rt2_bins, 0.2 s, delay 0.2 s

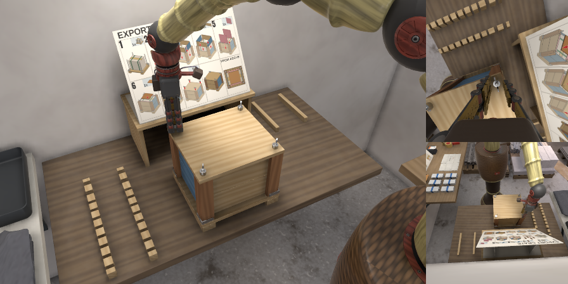R 789 30 260, 0 0 -100, 83 -55 0, 30. Base. Camera 86 478 917, 57 -48 -67, -67 -75 -3

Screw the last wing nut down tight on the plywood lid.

0 128 128 128 128 128 128 255 128 128 128
